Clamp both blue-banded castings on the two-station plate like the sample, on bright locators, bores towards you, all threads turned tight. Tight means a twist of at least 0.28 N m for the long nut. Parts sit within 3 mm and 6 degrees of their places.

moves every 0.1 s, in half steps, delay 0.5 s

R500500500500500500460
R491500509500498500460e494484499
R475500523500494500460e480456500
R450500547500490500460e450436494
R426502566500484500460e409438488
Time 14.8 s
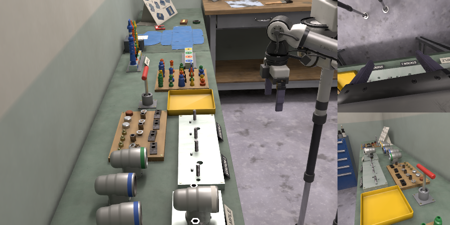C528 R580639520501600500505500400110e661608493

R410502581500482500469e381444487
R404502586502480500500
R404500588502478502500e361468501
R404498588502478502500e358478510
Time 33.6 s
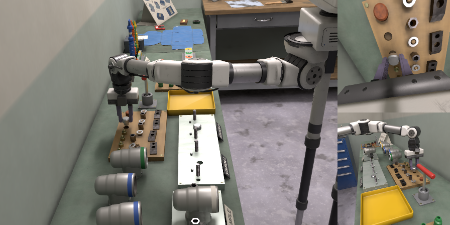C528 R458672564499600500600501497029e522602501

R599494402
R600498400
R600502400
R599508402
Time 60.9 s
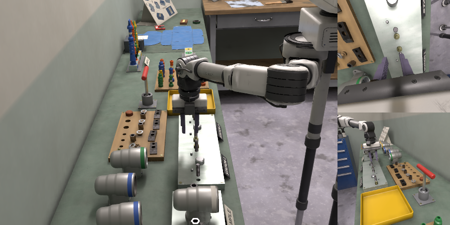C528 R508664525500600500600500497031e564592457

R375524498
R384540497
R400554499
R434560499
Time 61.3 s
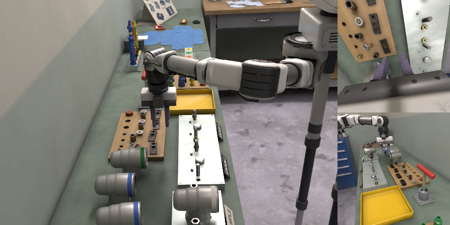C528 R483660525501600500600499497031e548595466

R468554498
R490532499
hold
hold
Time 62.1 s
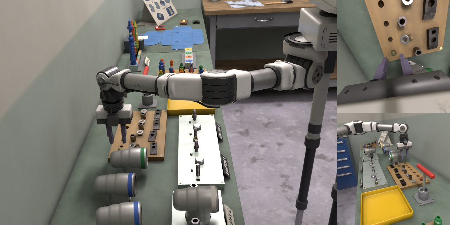C528 R452675524500600500600500497031e531607482

R500542498
R500538498
R500528500
R500514500
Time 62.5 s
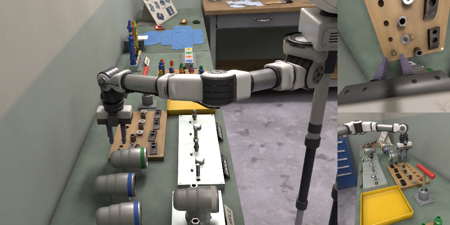C528 R453677524500600500600500497031e531608481

hold
R500500500
R500500500500500500469
hold
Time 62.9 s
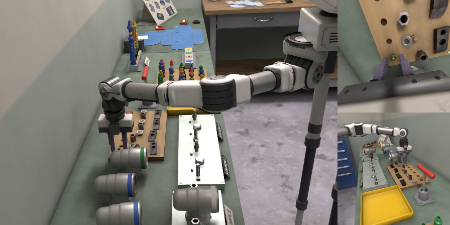C528 R453684524500600500600500497031e531611481

hold
hold
hold
hold
hold
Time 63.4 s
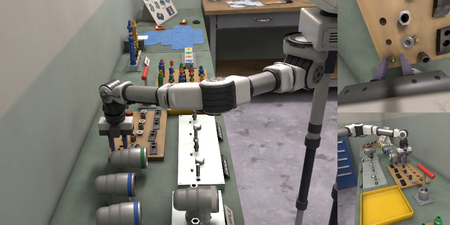C528 R453685524500600500600500497023e531612481

hold
R500478502
R500452502
R502418500
R506396497
R515382490
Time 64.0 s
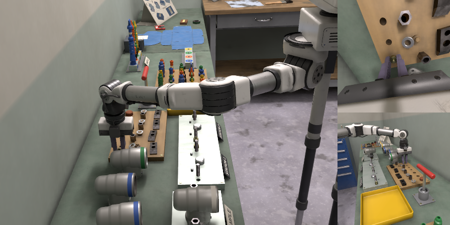C528 R453685524500600500600500497016e531612481

R528384481
R552398468
R572420454
R589454440
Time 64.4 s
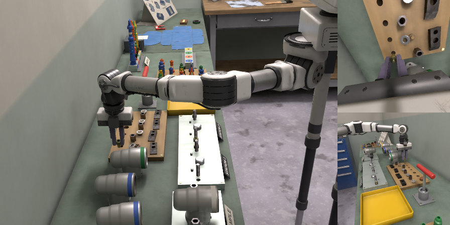C528 R453670524500600500600500497016e532604481

R600484433
R607504429
R608510430
R607510429
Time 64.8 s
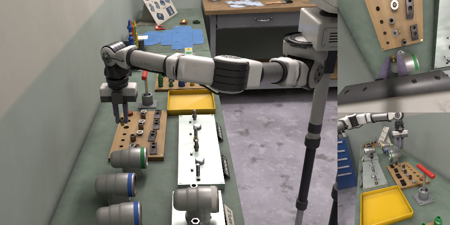C528 R462649518500600500600500497016e542593473

R607510429
R605514429
R604524431
R593548438
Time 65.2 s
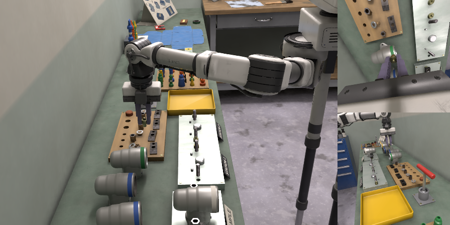C528 R483647504500600500600500497016e562590458

R578574448
R552596464
R531604477498500500500
R515588490
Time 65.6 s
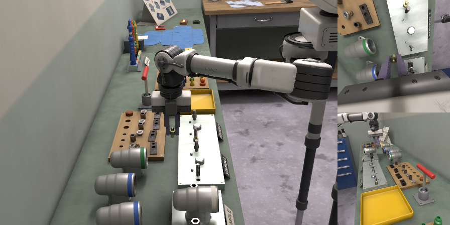C528 R505650489500600500600500497016e586591449

R506562497
R500532500
hold
R500500500
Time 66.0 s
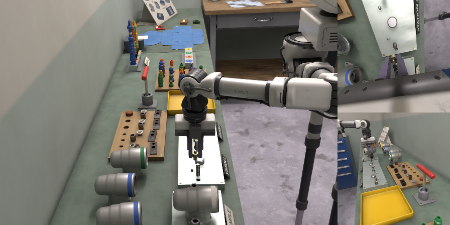C528 R518671481500600500600500497016e600600445

hold
hold
hold
R498508498
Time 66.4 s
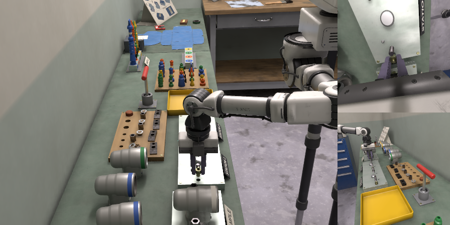C528 R518677481500600500600500497016e599604444

R498516498
R498518500
R500516500
R500516500
R500516500
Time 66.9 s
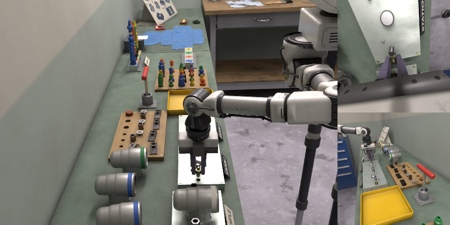C528 R518677481500600500600500497016e600604444

R500514500
R500510500
hold
hold
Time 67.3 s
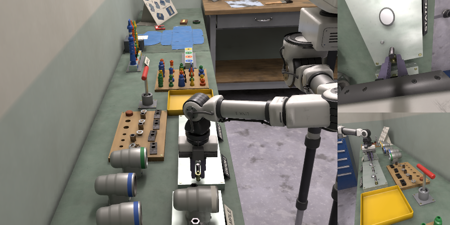C528 R518681481500600500600500497016e599606444

hold
R500500500500500500514
hold
hold
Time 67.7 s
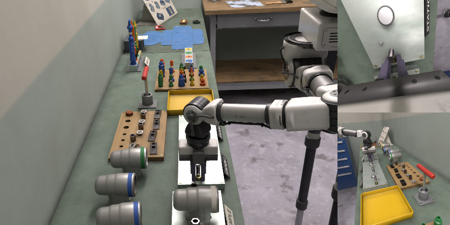C528 R518683481500600500600500497016e599607444

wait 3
R500488500
R500468500
R498436498500498500500
R496406496500496500500
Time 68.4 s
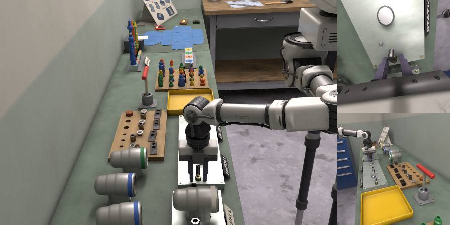C528 R518683481500600500600500497030e599607444

R491386491500490500540
R480378484500482500540
R462390466502464500540
R440414447502444500540
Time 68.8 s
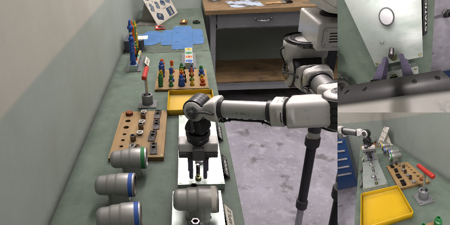C528 R518676480500600500600500497030e600604444

R421446429500426500540
R409478417500414498527
R403498413502408500500
R401506410500406500500
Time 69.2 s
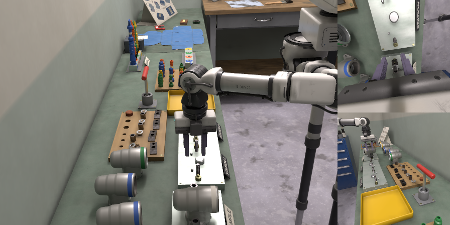C528 R512650475500600500599500517057e599592447

R403510411500406500500
R403516411498408502500
R407532413498412502500
R412548420498418500500
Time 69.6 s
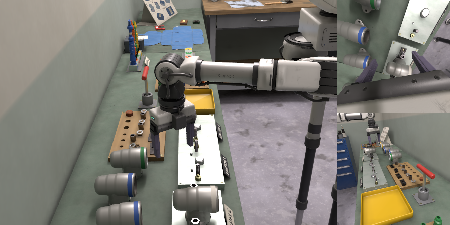C528 R496646461501600501577499564092e586588450

R434558438500436500500
R464558466498464502500
R486546484498486502500
hold
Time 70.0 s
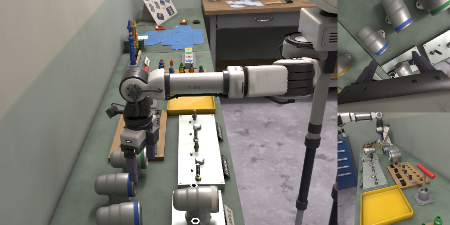C528 R477649443500600501522499598092e566592456

hold
hold
hold
R502512498
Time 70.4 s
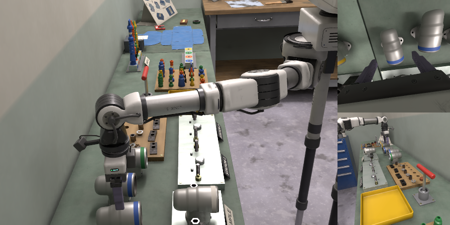C528 R467660434500600500491500600092e554600460

R504526498
R504544498500498500500
R502554500
R502560500
R500558500
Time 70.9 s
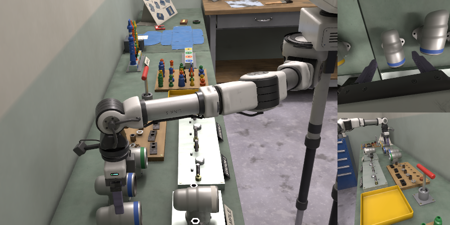C528 R467660434500600500491500600092e554601460

R500546500
R500532502
R500516500
hold
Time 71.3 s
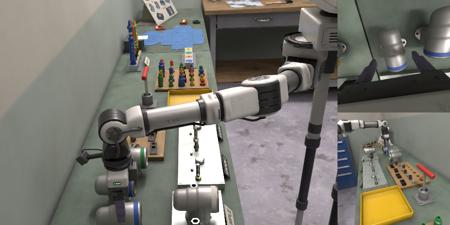C528 R468669434500600500490500600092e555605459

hold
R500498500500500500460
R500498500500500500460
R500500500500500500460
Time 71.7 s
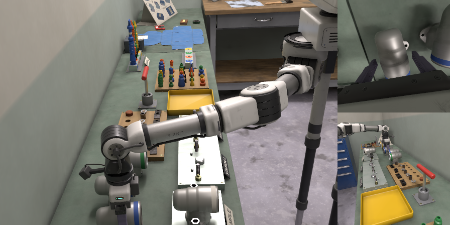C528 R468678434500600500490500600092e555609458

R500500500500500500460
R500500500500500500460
R500500500500500500490
R500500500500500500490
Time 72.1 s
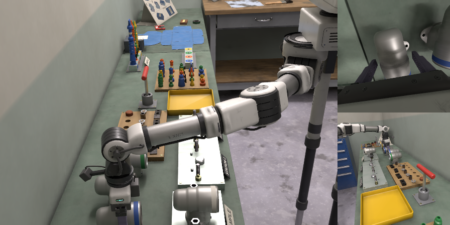C528 R468678434500600500490500600082e555609458

R500500500500500500490
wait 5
R500474500
R500446500
R502402504
R510374515
R528368537500502500500
R548386560500504500500
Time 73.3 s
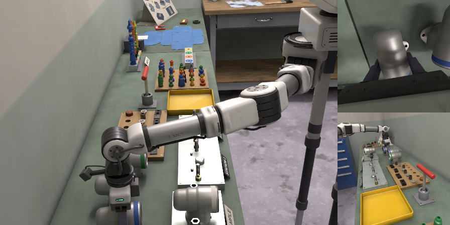C528 R468678434500600500491500600064e555608458

R565412582500506500500
R576434595
R583456604500504500500e583474475
R586470608500504500500e577494474
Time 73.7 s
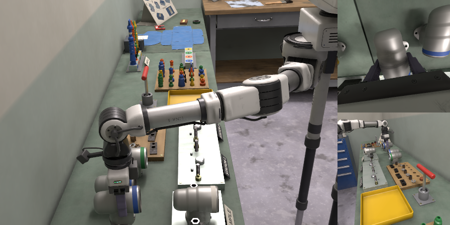C528 R469658436500600500491500600064e559597458

R588482609502506498500e567512475
R586488610502506498500e560504483
R586498610502506500500
R586510610500504500500
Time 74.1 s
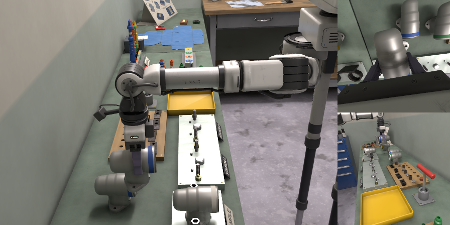C528 R483642453500600499493501600064e575585454

R585528606500504500500e535510492
R579546601502504500500e518542484
R565572584502504500500e506554481
R549590562e498548486
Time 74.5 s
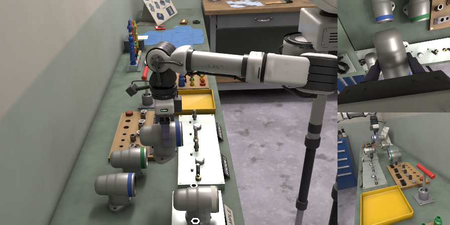C528 R500639475500600500498500600064e588585450

R528586537502502500500e493538491
R512564517e495528493
R504532504e496516498
Re500504500
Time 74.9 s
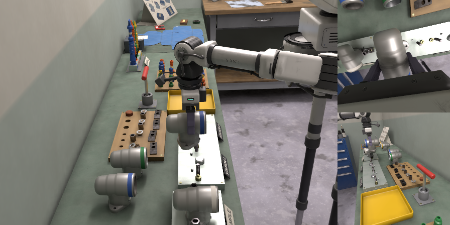C528 R517646496500600499501501600064e593591448

R500496500
hold
hold
R500502500500498500500
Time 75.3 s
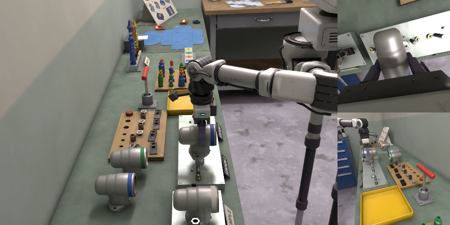C528 R522663503500600500502500600064e592597446

R500510500
R500514500
R500514500
R500516500
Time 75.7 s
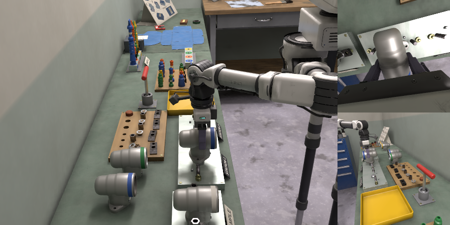C528 R522663503500600500502500600064e592597446

R500520500
R500516500
R500508500
hold
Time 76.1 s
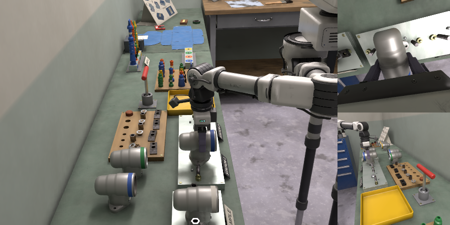C528 R522667503500600500501500600064e591598446

R500498500
hold
hold
R500500500500500500528
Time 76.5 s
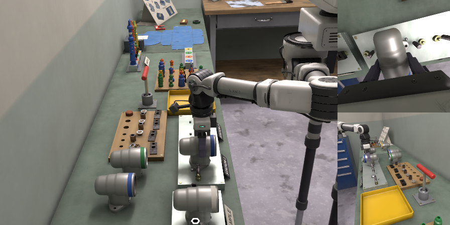C528 R522671503500600500501500600064e591600446

hold
hold
hold
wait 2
R500490500
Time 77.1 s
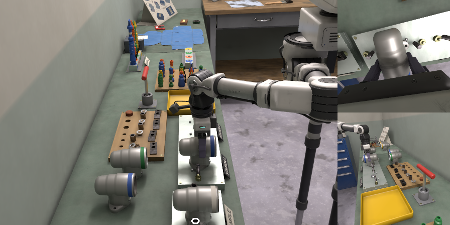C528 R522671503500600500501500600074e591600446

R500468500
R491442495
R474418483
R445418468
R417438450
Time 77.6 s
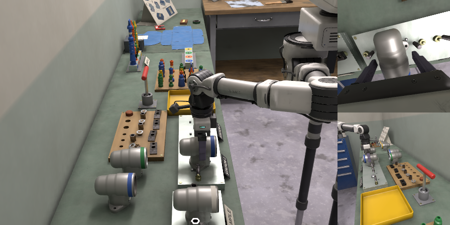C528 R522671503500600500501500600092e591600446

R398464440
R391480435
R389488433
R389492431500502502500
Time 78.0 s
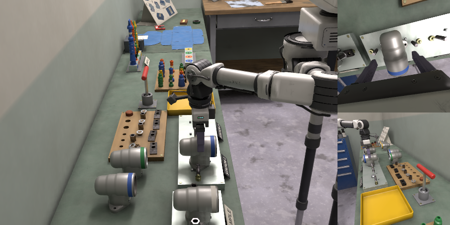C528 R516656500500600500501500600092e590594447

R387496431
R387500433
R391514435
R398532438
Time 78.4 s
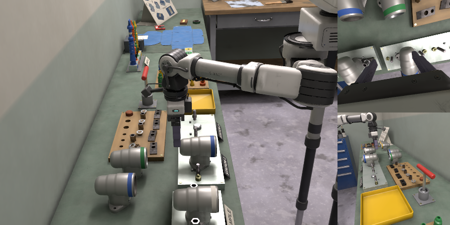C528 R498650489501600500501500600092e577593451

R421546451
R455552471
R481542488
hold
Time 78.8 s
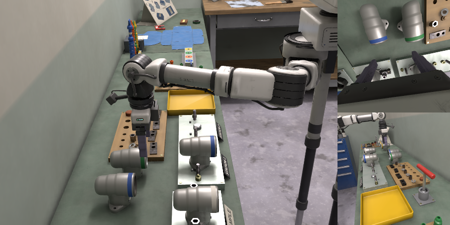C528 R475650475501600501502499600092e561597457

R498506498
hold
hold
R500512500
